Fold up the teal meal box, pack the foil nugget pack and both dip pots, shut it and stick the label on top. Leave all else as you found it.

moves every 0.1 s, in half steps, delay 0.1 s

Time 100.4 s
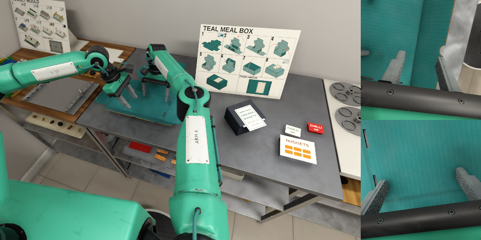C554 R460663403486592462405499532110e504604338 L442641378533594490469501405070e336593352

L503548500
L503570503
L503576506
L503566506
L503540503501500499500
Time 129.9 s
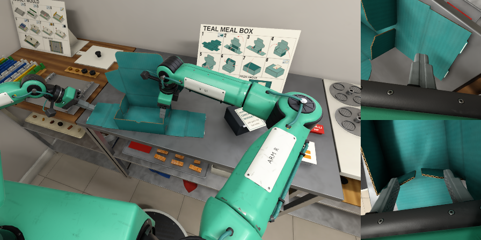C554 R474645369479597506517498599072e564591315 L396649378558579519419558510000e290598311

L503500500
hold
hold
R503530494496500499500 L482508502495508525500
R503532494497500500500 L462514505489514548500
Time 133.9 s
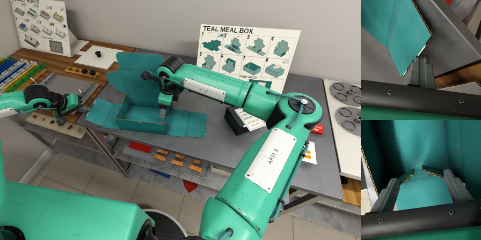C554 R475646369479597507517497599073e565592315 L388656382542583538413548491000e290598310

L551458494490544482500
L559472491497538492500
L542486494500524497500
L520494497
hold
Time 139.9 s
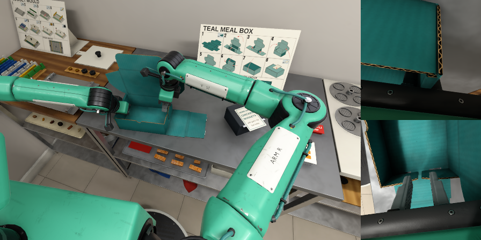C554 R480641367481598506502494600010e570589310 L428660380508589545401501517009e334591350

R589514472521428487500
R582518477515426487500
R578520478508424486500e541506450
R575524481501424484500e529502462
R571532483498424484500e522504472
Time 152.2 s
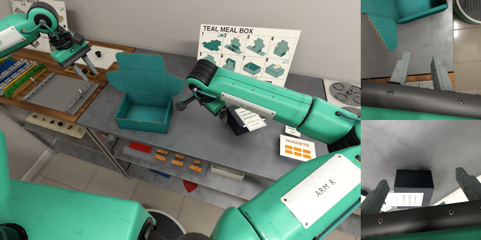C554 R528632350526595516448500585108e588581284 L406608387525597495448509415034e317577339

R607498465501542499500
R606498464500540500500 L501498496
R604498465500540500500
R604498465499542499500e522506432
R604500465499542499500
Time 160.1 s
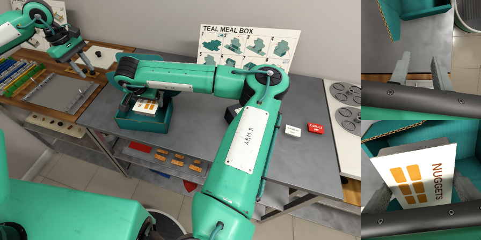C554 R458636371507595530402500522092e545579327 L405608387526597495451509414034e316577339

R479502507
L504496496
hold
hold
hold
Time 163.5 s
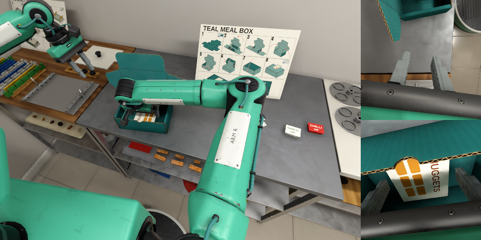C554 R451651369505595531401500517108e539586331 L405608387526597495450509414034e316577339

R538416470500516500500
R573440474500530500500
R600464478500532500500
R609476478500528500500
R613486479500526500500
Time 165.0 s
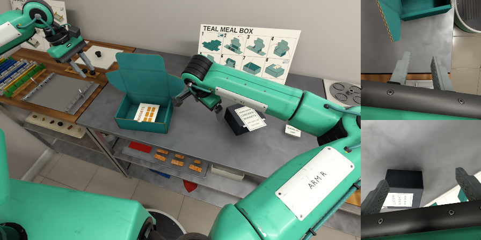C554 R525632357526595517445500584108e586581288 L405608387526597496451509414034e316577339

R609498495499544499500
R609496495501544499500
R607498494501544499500
R610498494500544500500
R610498494500544500500
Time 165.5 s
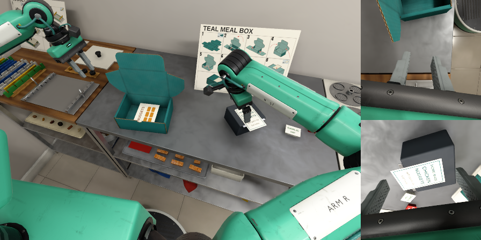C554 R554632356530595506482500598108e592583276 L406608387526597496451509414034e316577339

R609500492500544497500
R606504492500544497500e507502482
R605514494500542500500e507504482
R603524492501542499500e506508486
R599536491500540497500
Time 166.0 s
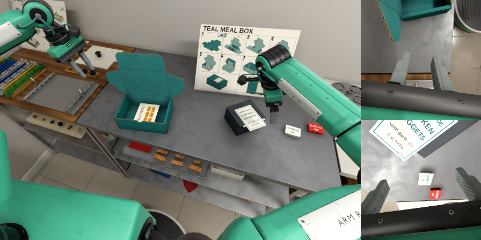C554 R583634355529595493522500598108e595585269 L406608387526597496451509414034e316577339

R590538494501538499500
R555524495501524499500
R520508497
hold
R496496499
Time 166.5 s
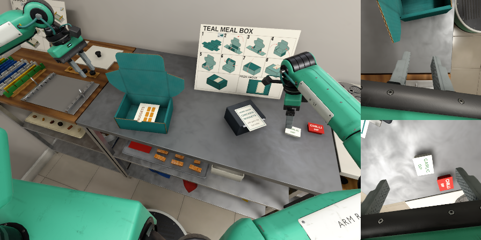C554 R598640354528595487543500590108e595587268 L406608387526597496451509414034e316577339

hold
hold
hold
R496496499
hold
hold
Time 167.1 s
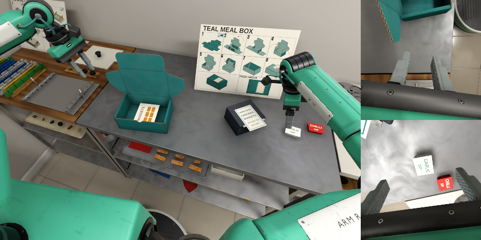C554 R598640354528595487543500590108e595587268 L406608387526597496451509414034e316577339

hold
R521538493500500500460
R542576486500500500460
R549594478500500500460
R538584481500498500477
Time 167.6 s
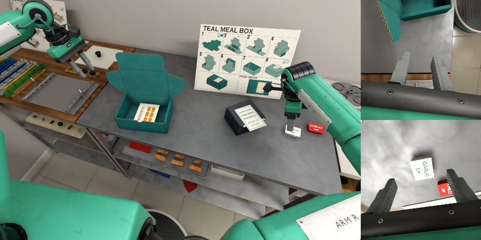C554 R605653352528595487543500590063e596591266 L406608387526597496451509414034e316577339

R525564486
R513540490
R504518496
R500504497
hold
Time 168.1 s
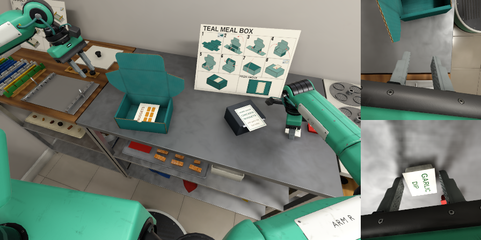C554 R609664350528595487542500591058e596594265 L406608387526597496451509414034e316577339

hold
R499496499500500500497
hold
R499498499500500500497
hold
R499498499500500500497
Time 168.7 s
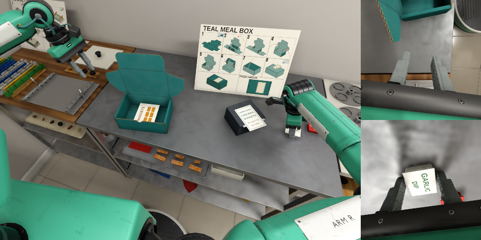C554 R609663350528595487542500591052e596594265 L406608387526597496451509414034e316577339

hold
R499496499500500500497
hold
R497498497501500499497
R497498497
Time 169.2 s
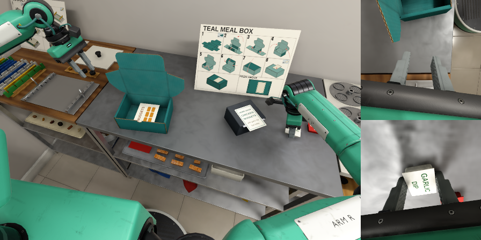C554 R609663350528595487542500591044e596594265 L406608387526597496451509414034e316577339

R499498499500500500497
hold
R499498499
hold
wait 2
R499454499
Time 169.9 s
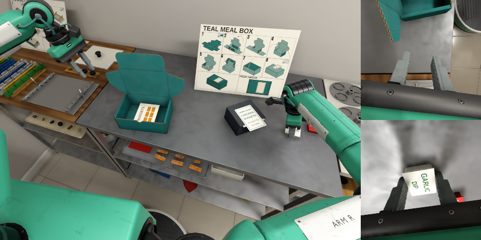C554 R609663350528595487542500591044e596594265 L406608387526597496451509414034e316577339

R499408499e500470497 Le501502501
R496384499500496500500
R486390497500490500500
R456412502500480500500
R427434506500470500500
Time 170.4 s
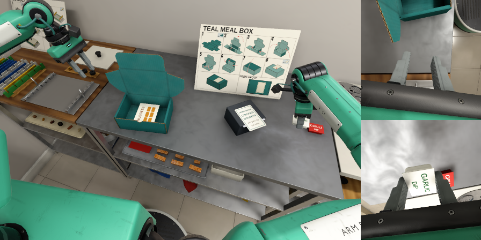C554 R608643350529595488539500592044e597588263 L406608387526597496451509414034e316577339

R404452509500466500500
R394466508500468500500
R391480508499468501500
R388488508499464501500e490486530
R388496505499462501500
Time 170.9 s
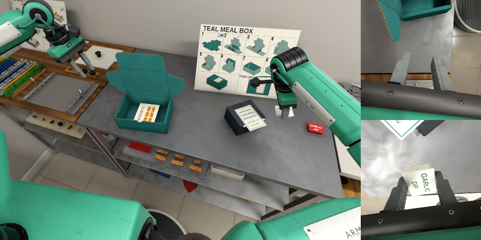C554 R581632352531595498508500600044e596584266 L406608387526597496451509414034e316577339

R390498501500462500500
R388500497500462500500
R387498495500462500500
R387498495499462501500
R388500494499462501500e479490550
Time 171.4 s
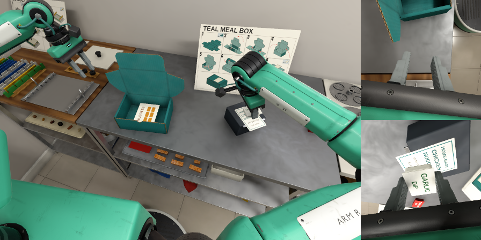C554 R552631352531595508473500596044e592583275 L406608387526597496450509414034e316577339

R390500495500462503500e475484551
R388498499501462501500e469486560
R390498501500462500500
R388498505499462501500
R388500511499462501500
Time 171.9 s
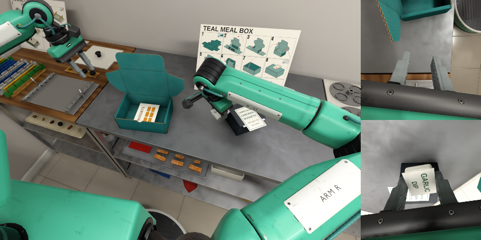C554 R523631352526595518442500581044e584580291 L406608387526597496451509414034e316577339

R390500518501460501500
R391500528501458501500
R394500536500458500500e435492574
R397500545500462500500e433492571
R400502550501468501500e427498568
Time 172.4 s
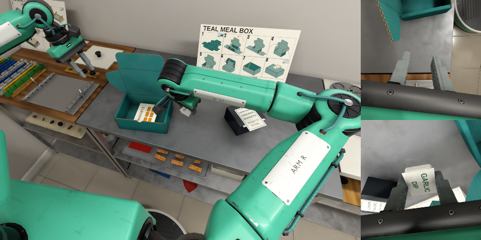C554 R495632359518595526417501555044e569578310 L405608387526597496451509414034e316577339

R403508553501470501500e426506564
R404512552501472501500
R406514550500472500500
R404514552500472500500
R406514553501474501500
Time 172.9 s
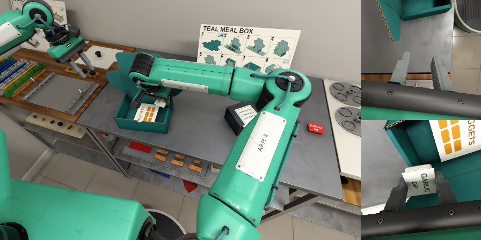C554 R469635373510595529405501531044e548580325 L405608387526597496451509414034e316577339

R413514549501476501500
R446510532501484501500
hold
R504498499
hold
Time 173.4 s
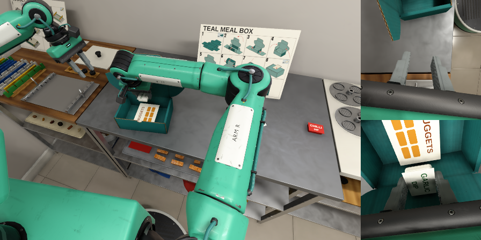C554 R454638381506595530401500517044e538582331 L405608387526597495451509414034e316577339

hold
hold
hold
R504498499
hold
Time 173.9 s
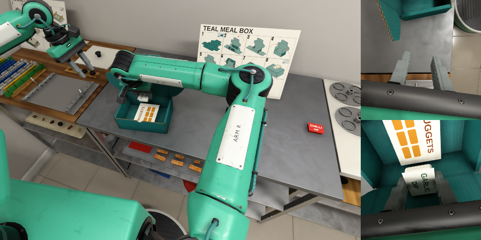C554 R454638381505595531401500517044e538582331 L405608387526597495451509414034e316577339

hold
hold
R501534496
R501566493
R501578493
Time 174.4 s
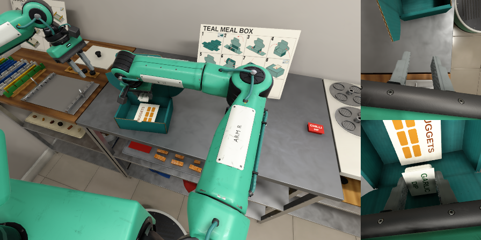C554 R454642381505595530401500517044e538585331 L405608387526597496451509414034e316577339

R503564497
R503546497
R503526497
R500510497
hold
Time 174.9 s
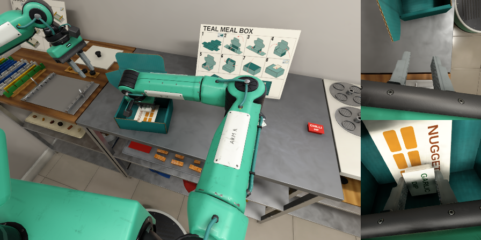C554 R454656381505595530401500517044e538591331 L405608387526597496451509414034e316577339

hold
R503498497
hold
hold
hold
R503498497
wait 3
R500498497500498500514
hold
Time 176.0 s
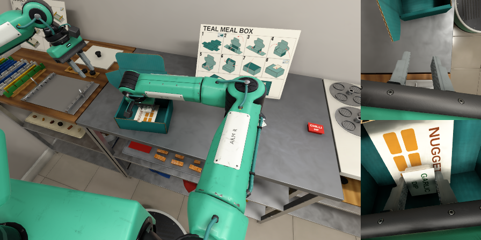C554 R455656381505595531401500517044e538591331 L405608387526597496451509414034e316577339

R501498499500500500500
hold
hold
hold
R499474490
R493432476
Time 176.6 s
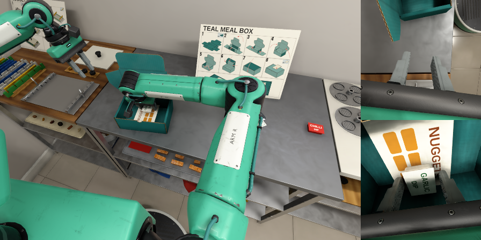C554 R454656381505595530401500517058e538591331 L405608387526597496451509414034e316577339

R504404465500506500500
R527406459500514500500
R556428457500522500500
R585456457500526500500
R603476455500526500500
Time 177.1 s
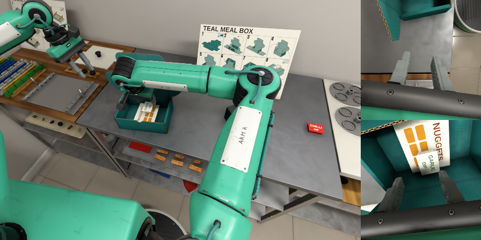C554 R461635371509595530404500528058e548580326 L405608387526597496451509414034e316577339

R610484454500526500500
R611488455500524500500e583492439
R609490455499524499500
R611494458497526500500
R613496462499532501500
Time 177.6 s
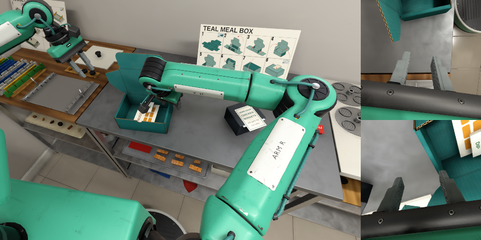C554 R486632362514595528411500546058e565578313 L405608387526597496451509414034e316577339

R614498469500534500500
R614498475499536499500
R616498482499536499500
R614498486499536499500e546506430
R616498491501536499500e539504432
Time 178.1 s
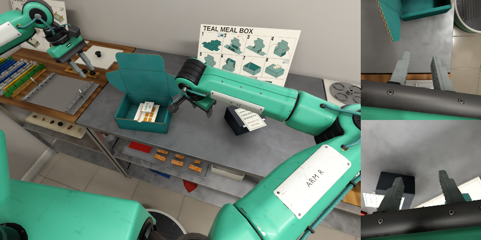C554 R519632354522595521432500573058e585581289 L405608387526597496451509414034e316577339

R616496496501534499500e533508438
R615498498500534500500e528510443
R615498501500534500500e522508449
R616500502499534499500e518506456
R612498503499534499500
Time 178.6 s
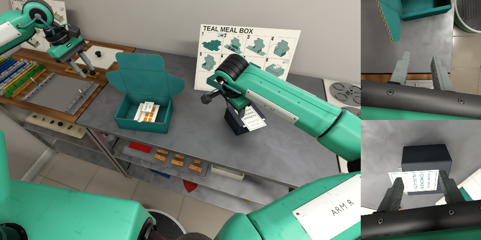C554 R550632354527595513458500591058e593583273 L406608387526597496451509414034e316577339

R612496503501534499500
R612498503501534499500
R613498502501534499500
R612498501500534497500
R610500496500534497500
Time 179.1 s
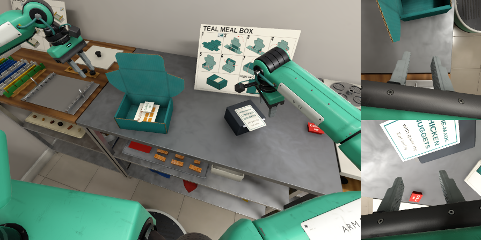C554 R577632356530595505485500599058e595584267 L406608387526597496451509414034e316577339

R610504496500534500500
R610512494500534500500e500500500
R607522494501534499500
R605528494500532497500
R603534495500532497500
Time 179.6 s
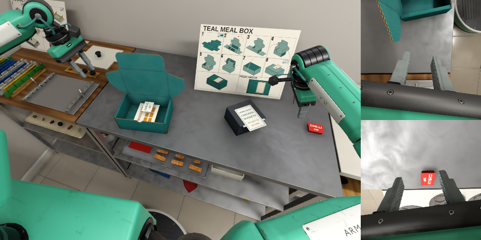C554 R606634355530595495516500599058e596585265 L406608387526597496451509414034e316577339

R581528495500526497500
R540514497501512499500
hold
hold
hold
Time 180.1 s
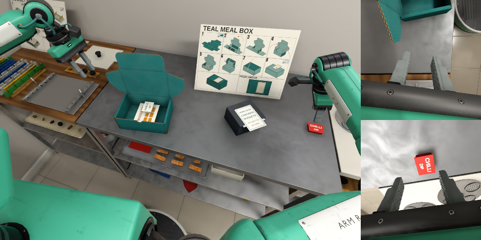C554 R623640355529595490533500594058e595587267 L406608387525597496450509414034e316577339

hold
R497498500
R493498501
R493496501
R494496500
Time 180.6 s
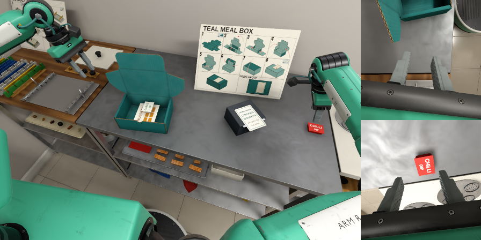C554 R622640355529595490532500595058e595587268 L406608387526597496451509414034e316577339

hold
hold
hold
R511518497
R524538496
R530548496500498500500
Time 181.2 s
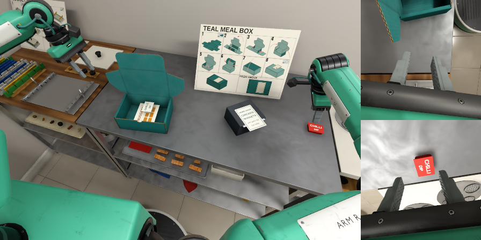C554 R624644355529595490533500595058e595589268 L406608387526597496451509414034e316577339

R530548496
R531560491
R532572487
R527562487
R516542493
